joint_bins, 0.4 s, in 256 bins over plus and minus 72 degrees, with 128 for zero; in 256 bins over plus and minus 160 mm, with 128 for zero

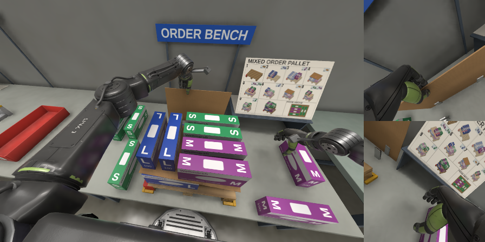R joints 93 81 -112 106 60 -40 39, 473 -417 150, 0 -2 -100, 100 1 0, 68, tips 15 5 125, 21 88 125, 4 88 125, -13 89 122, -28 91 108. L joints 89 6 -85 44 62 -64 42, 711 58 255, 0 1 -100, -100 0 0, 0, tips 15 -39 124, 21 -52 126, 3 -52 126, -12 -52 122, -28 -51 110. Torso joints 407. Base. Camera 104 8 655, 67 10 -73, 14 -99 0

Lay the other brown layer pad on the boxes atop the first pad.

128 128 128 128 128 128 128 181 128 128 128 128 128 128 128 128 128 128 128 128 128 128 128 134 127 132 127 131 122 124 0 128 128 128 128 128 128 128 128 128 128 128 128 128 128 128 128 128 128 128
